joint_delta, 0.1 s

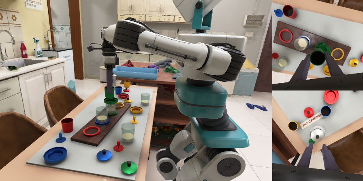R joints 102 53 -94 58 -89 96 -131, 560 -480 187, 5 -4 -100, 70 71 0, 31. L joints 103 8 -95 80 -76 89 -94, 469 -9 168, 0 0 -100, 26 -97 0, 48. Torso joints 283. Base. Camera 300 789 439, 4 -95 -32, -100 -6 4

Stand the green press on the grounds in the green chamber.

R475487498414490473427500 L493477499487495492510495 B500500500
